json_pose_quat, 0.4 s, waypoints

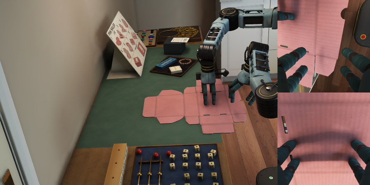R 464 -51 816, 0 0 -100, 1 100 0, 92, tips 19 -55 131, 19 54 131, -19 54 130, -19 -54 130. L 342 73 863, 29 0 -96, -96 -7 -28, 59, tips 19 38 131, 19 -38 131, -19 -38 131, -19 39 131. Base. Camera 585 1425 1640, 12 -88 -46, -99 -7 -11
{"right": {"position": [0.464, -0.051, 0.816], "rotation": [0.000, 0.004, 1.000, -0.001], "gripper": 0.092, "thumb": [0.019, -0.055, 0.131], "index": [0.019, 0.054, 0.131], "middle": [-0.019, 0.054, 0.130], "ring": [-0.019, -0.054, 0.130]}, "left": {"position": [0.342, 0.073, 0.863], "rotation": [0.099, -0.725, 0.674, -0.105], "gripper": 0.059, "thumb": [0.019, 0.038, 0.131], "index": [0.019, -0.038, 0.131], "middle": [-0.019, -0.038, 0.131], "ring": [-0.019, 0.039, 0.131]}, "base": [0.000, 0.000, 0.000]}

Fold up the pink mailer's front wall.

{"right": {"position": [0.464, -0.052, 0.808], "rotation": [0.002, 0.004, 1.000, -0.011], "gripper": 0.091, "thumb": [0.019, -0.053, 0.132], "index": [0.019, 0.055, 0.131], "middle": [-0.019, 0.054, 0.131], "ring": [-0.019, -0.054, 0.131]}, "left": {"position": [0.337, 0.055, 0.810], "rotation": [0.143, -0.707, 0.676, -0.153], "gripper": 0.060, "ring": [-0.019, 0.038, 0.130]}}
